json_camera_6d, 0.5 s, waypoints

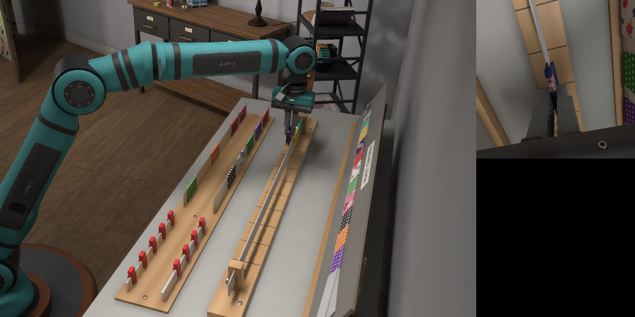R 147 -79 1433, -3 85 53, -95 -18 24, 6. Camera 799, 2 -85 -53
{"arm": {"position": [0.147, -0.079, 1.433], "rotation": [-0.295, 0.498, -0.816, -0.955, -0.181, 0.235], "gripper": 0.006}}

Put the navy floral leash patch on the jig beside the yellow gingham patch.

{"arm": {"position": [0.152, -0.074, 1.432], "rotation": [-0.294, 0.498, -0.816, -0.955, -0.176, 0.238], "gripper": 0.000}}
